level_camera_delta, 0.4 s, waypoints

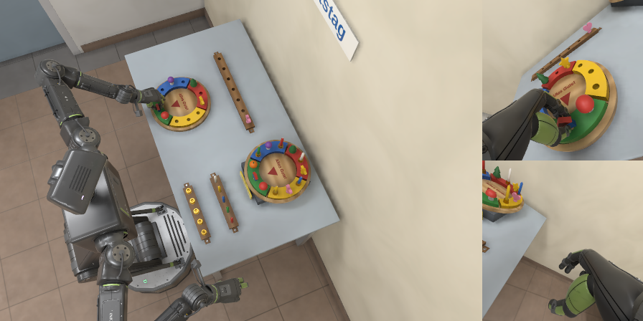R -27 1477 74, 5 100 1, 97 -5 23, 60, tips 15 9 125, 24 84 126, 6 84 125, -10 40 66, -21 39 60. L -385 1651 901, 5 100 3, -87 5 -49, 7, tips 15 -35 124, 24 -55 126, 6 -58 125, -10 -43 56, -22 -42 51. Base. Camera 1712, 1 93 36, 100 -1 0

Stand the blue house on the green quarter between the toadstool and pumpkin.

R500500500500500500501t500500500i500500500m500501500r500500498l500500500 L500499501500500500499t500502500i500499500m500499500r500500499l501501501 B500500500
